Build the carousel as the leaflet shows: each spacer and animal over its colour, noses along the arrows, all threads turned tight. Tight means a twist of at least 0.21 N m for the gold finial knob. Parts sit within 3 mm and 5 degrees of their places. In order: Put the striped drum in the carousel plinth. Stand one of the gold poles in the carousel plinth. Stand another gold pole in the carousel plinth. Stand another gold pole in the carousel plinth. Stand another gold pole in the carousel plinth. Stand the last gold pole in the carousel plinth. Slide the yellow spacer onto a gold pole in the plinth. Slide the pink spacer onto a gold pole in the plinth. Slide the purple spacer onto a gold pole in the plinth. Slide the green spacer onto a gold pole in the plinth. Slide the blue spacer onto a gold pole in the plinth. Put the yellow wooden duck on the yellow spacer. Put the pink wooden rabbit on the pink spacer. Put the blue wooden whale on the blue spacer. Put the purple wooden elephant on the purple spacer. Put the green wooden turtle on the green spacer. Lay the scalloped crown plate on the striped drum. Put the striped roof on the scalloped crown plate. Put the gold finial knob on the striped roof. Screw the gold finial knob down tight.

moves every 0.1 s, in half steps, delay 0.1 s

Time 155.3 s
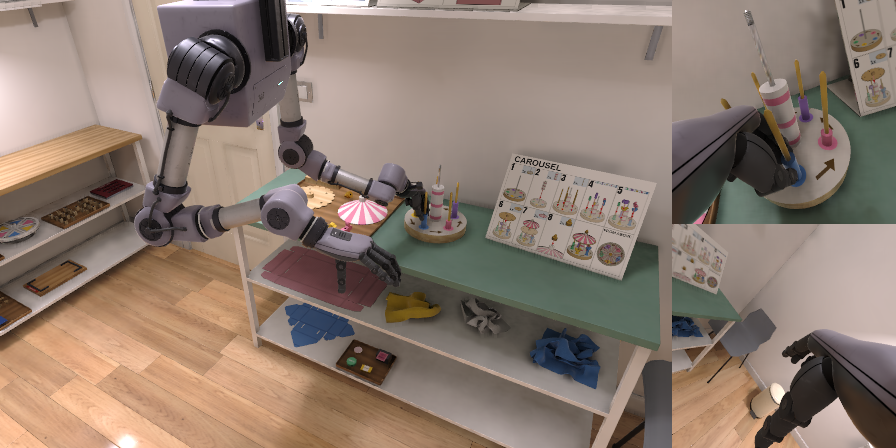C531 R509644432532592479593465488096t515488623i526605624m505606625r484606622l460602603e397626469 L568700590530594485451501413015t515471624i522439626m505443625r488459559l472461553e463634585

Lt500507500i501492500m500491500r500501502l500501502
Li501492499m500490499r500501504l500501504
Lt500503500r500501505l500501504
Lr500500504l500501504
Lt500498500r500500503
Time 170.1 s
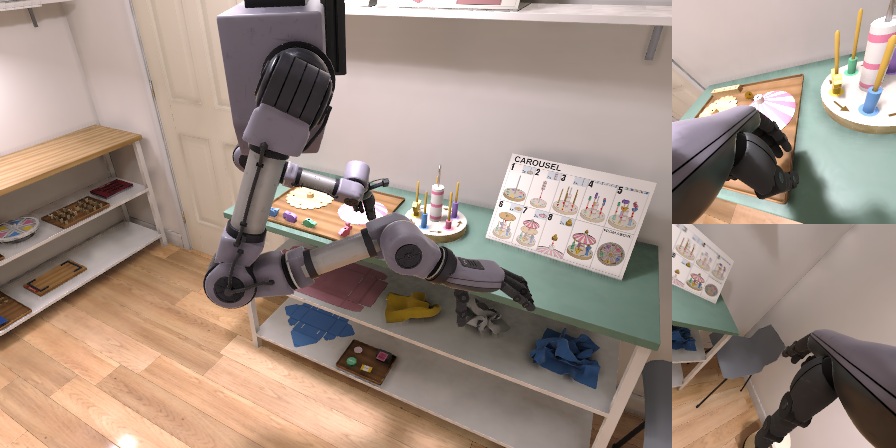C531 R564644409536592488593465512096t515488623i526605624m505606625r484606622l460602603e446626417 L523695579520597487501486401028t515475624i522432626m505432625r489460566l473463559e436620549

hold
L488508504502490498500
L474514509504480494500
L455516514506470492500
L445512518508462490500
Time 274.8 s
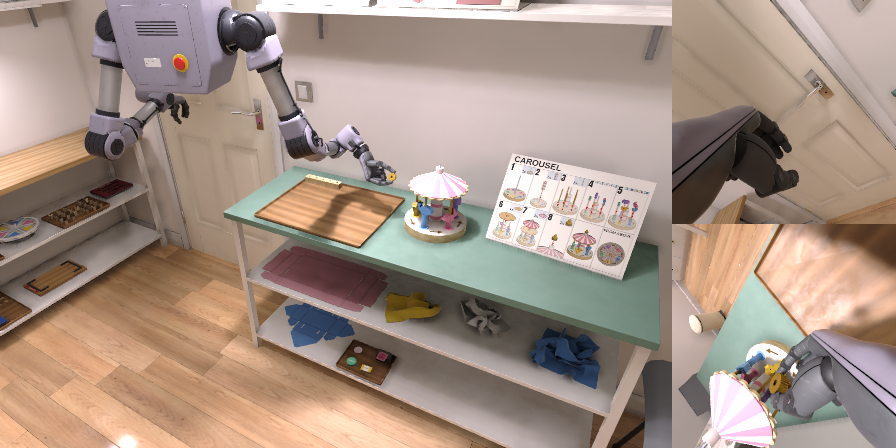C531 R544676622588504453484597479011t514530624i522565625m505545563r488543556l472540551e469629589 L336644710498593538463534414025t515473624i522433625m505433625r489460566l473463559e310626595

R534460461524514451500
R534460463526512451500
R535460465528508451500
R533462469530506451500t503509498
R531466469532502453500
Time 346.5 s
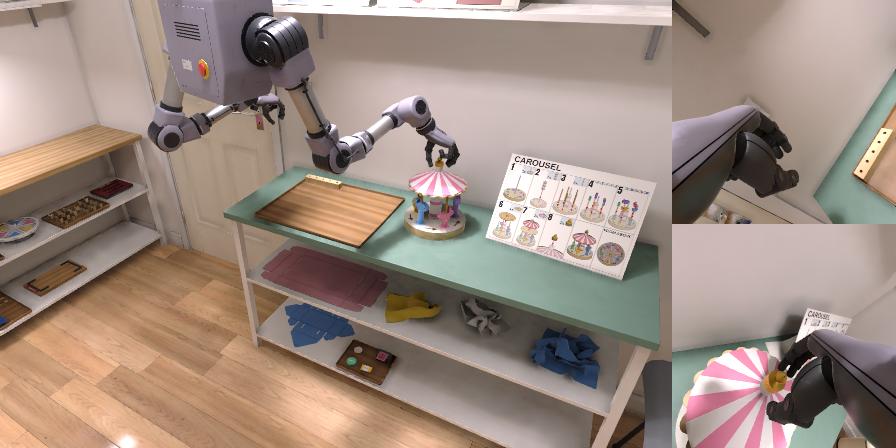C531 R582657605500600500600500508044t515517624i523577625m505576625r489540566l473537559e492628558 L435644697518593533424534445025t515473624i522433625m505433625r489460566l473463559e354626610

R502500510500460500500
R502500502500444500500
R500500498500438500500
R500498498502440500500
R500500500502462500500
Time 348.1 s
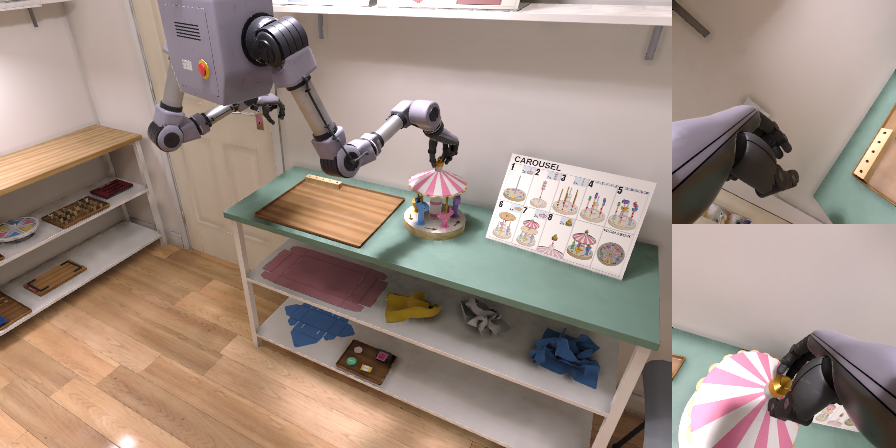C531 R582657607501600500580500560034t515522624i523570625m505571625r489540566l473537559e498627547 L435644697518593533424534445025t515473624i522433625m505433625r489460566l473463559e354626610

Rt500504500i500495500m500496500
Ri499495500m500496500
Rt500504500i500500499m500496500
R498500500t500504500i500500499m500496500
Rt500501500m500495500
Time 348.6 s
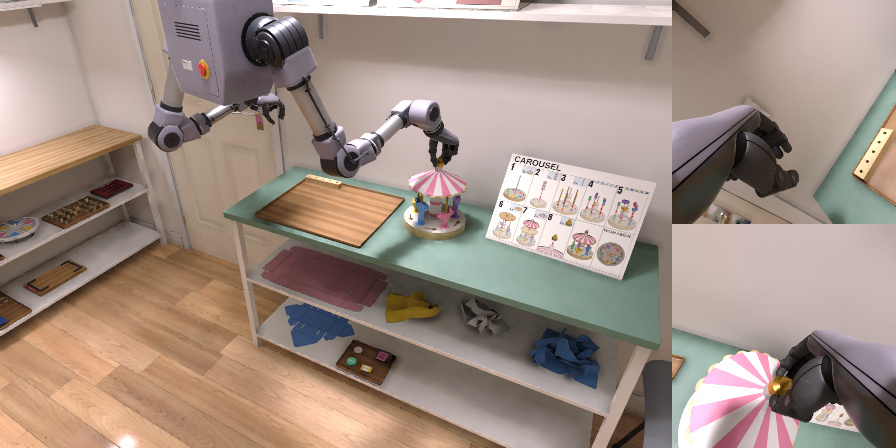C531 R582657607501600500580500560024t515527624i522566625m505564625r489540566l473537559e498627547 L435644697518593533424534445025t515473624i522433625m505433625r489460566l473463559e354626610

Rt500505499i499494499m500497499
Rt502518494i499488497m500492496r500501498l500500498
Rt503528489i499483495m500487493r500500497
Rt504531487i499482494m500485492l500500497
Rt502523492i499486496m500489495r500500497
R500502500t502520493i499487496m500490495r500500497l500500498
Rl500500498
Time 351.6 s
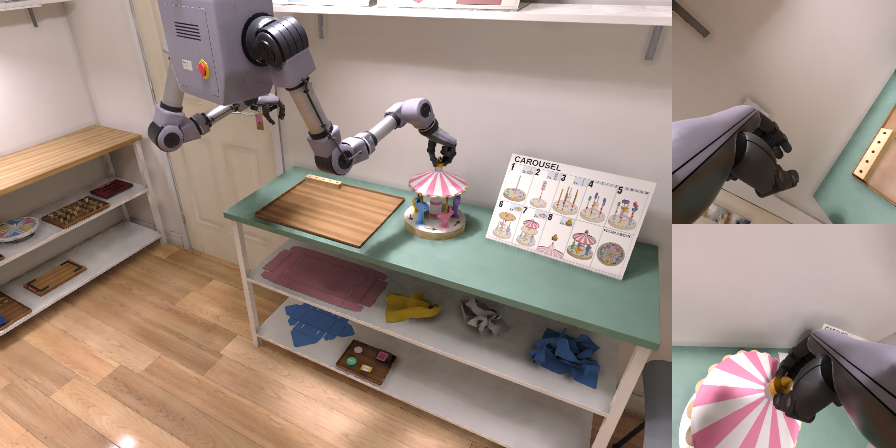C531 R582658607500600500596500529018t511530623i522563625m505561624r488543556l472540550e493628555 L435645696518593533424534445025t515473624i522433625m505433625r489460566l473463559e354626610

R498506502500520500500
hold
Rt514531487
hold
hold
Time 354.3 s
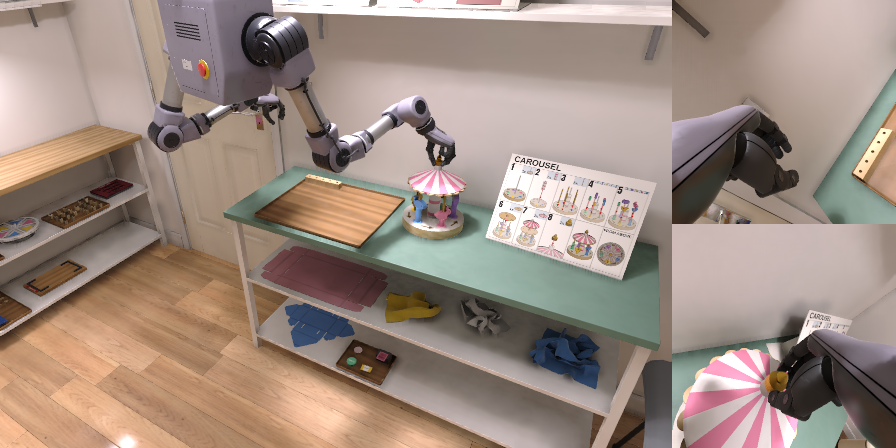C531 R582658606501600499600499507016t518529624i522565626m505554621r488543556l472540550e492628560 L435645696518593533424534445025t515473624i522433625m505433625r489460566l473463559e354626610

Rt502504499
Rt502503499i500502500m500501500
Rt502500499i500505500m500506501
Rt501495500i501508500m500518504r500498504l500499504
Rt500492500i501509500m500522504r500499505l501497505
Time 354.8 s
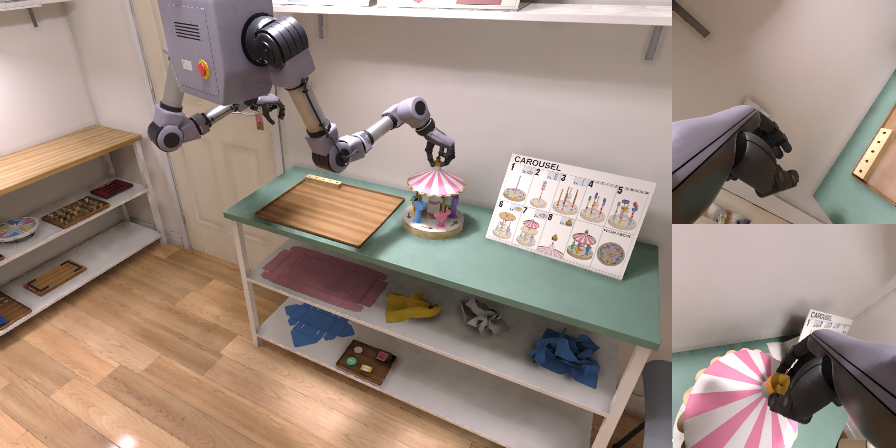C531 R582659607500600499600500507022t517525624i522569626m505554620r488543556l472540550e491628560 L435644696518593533424534445025t515473624i522433625m505433625r489460566l473463559e354626610

Rt499492501m500519504r500499505l501498506
Rt498493501i500502500m500509502r500499505l500499505
Rt498498501i500499500m500502501r500499505l500500504
Rt499502500r500499504
hold
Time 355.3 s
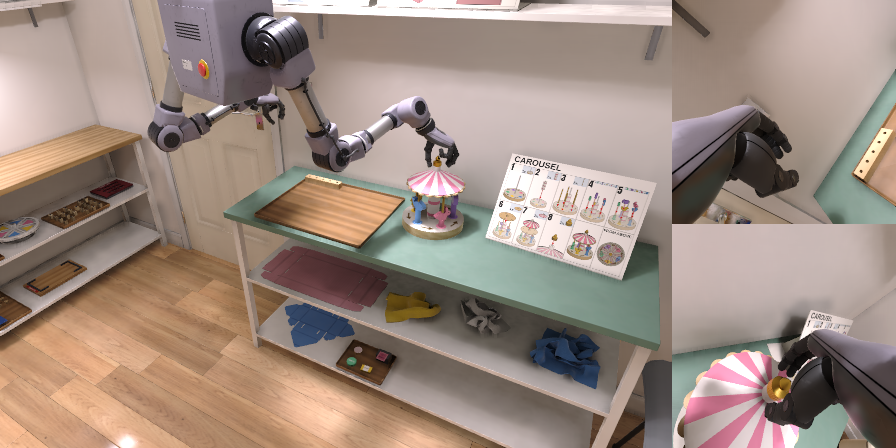C531 R582659607501600499600499507048t516514625i523577626m505577625r489541564l473538558e492628560 L435644697518593533424534445025t515473624i522433625m505433625r489460566l473463559e354626610

hold
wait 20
R498498502500508500500
R494494504500516500500
R492494504500518500500
R494494504500518500500
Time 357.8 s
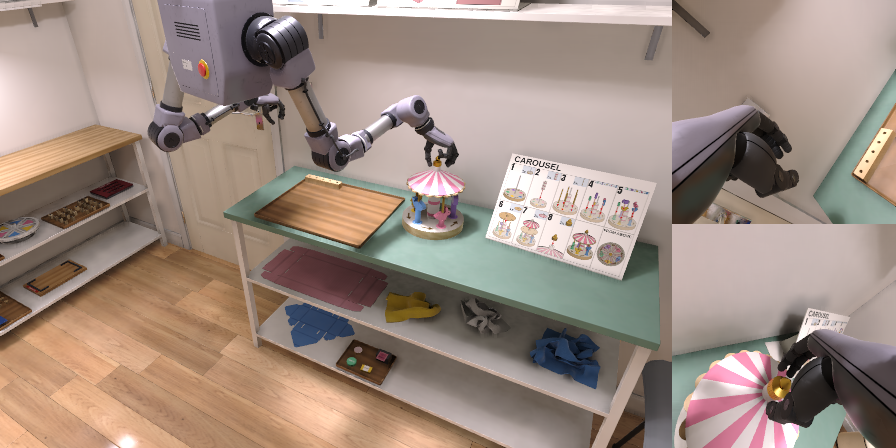C531 R582658608501600500600499501044t515517624i523576626m505576625r489541566l473538559e491628562 L435644697518593533424534445025t515473624i522433625m505433625r489460566l473463559e354626610

R496496502500512500500
hold
hold
hold
hold
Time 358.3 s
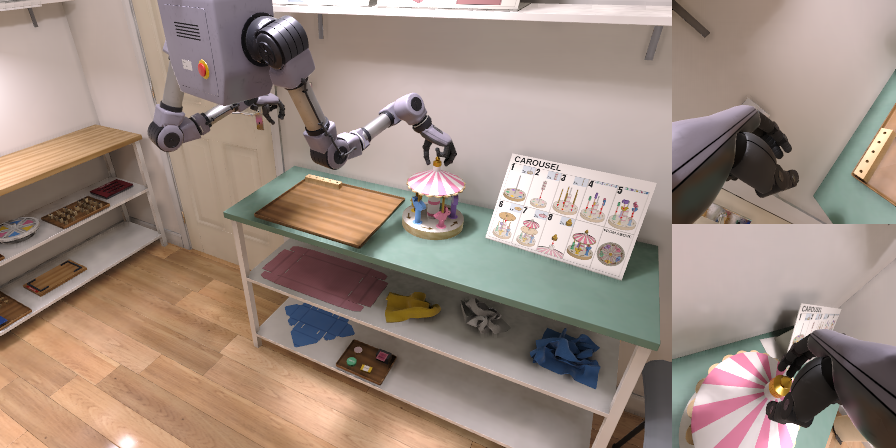C531 R580657608501600500600499493044t515517624i523576626m505576625r489541566l473538559e490627564 L435644697518593533424534445025t515473624i522433625m505433625r489460566l473463559e354626610

R500480500
R500460500500498500500t500499500i500502500m500502500
R494446500500492500500t500495500i500505500m500506500
R480442497500486502500t500492500i501508500m500508500
R454442492500474502500
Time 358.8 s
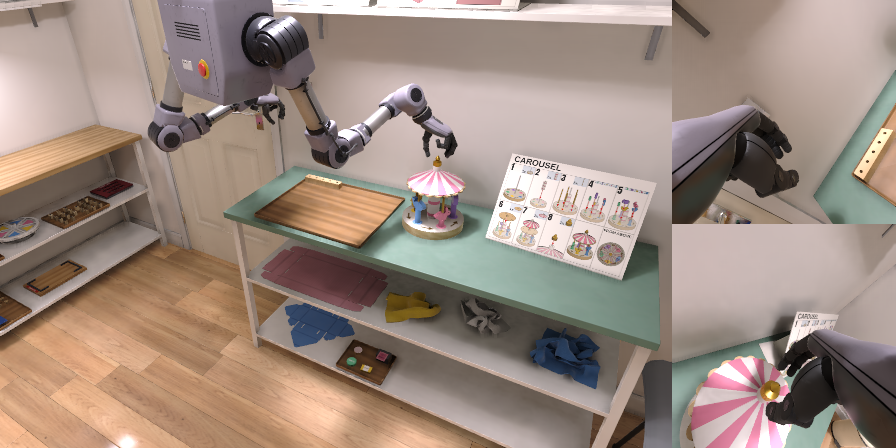C531 R579648608501600500600499497050t515515624i523579626m505580625r489541566l473538559e491627565 L435644697518593533424534445025t515473624i522433625m505433625r489460566l473463559e354626610

R434440487500462500500
R427446485500460500500
R432454487500464502500
R446468492500470502500
R460482494500478502500
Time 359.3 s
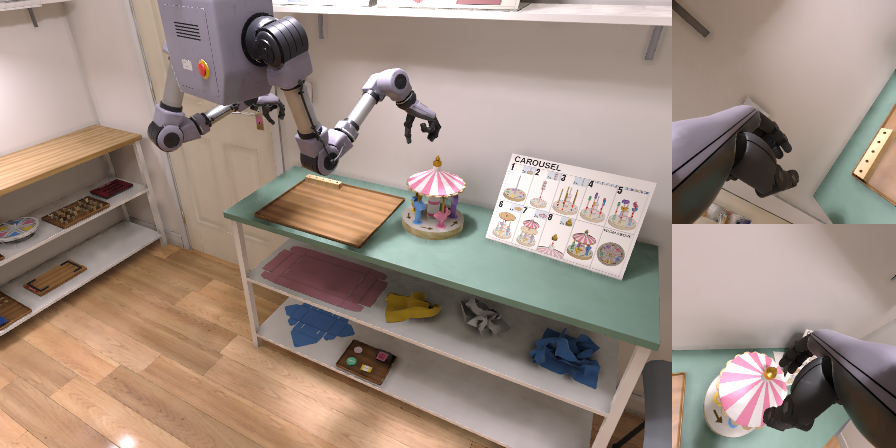C531 R562634604501600500596499529060t515509624i524584626m505584625r489541566l473538559e483630561 L435644697518593533424534445025t515473624i522433625m505433625r489460566l473463559e354626610

R478492497500488502500
hold
hold
hold
hold
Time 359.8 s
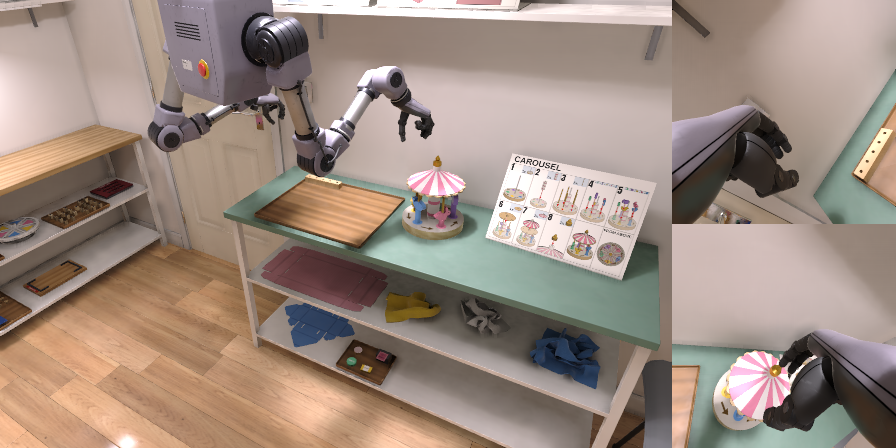C531 R558632604500600500593500536060t515509624i524584626m505584625r489541566l473538559e480631560 L435644697518593533424534445025t515473624i522433625m505433625r489460566l473463559e354626610

hold
hold
hold
hold
hold
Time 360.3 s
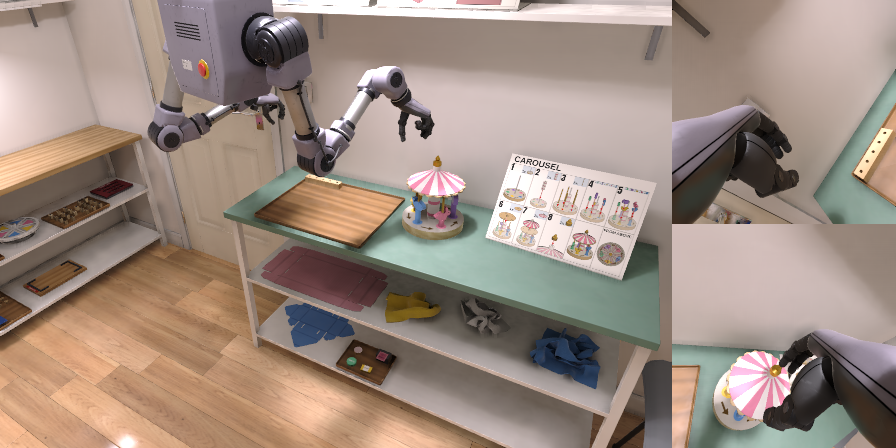C531 R558632604500600500593500536060t515509624i524584626m505584625r489541566l473538559e480631560 L435644697518593533424534445025t515473624i522433625m505433625r489460566l473463559e354626610

hold
hold
hold
hold
hold
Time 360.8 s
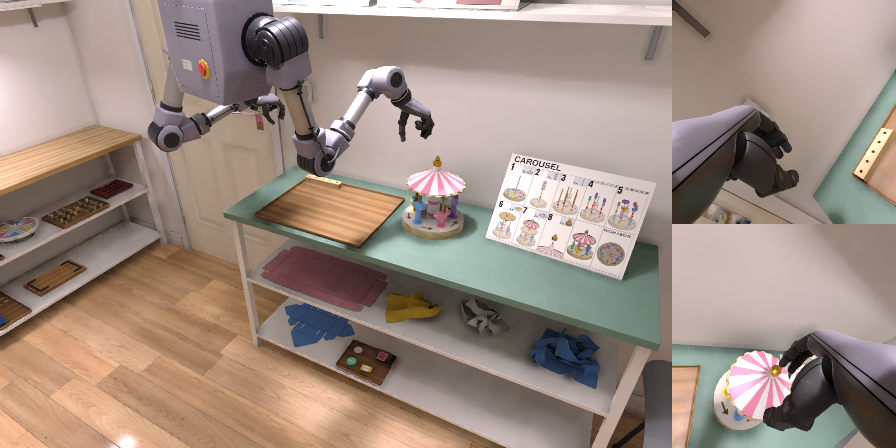C531 R558632604500600500593500536060t515509624i524584626m505584625r489541566l473538559e480631560 L435644697518593533424534445025t515473624i522433625m505433625r489460566l473463559e354626610

done
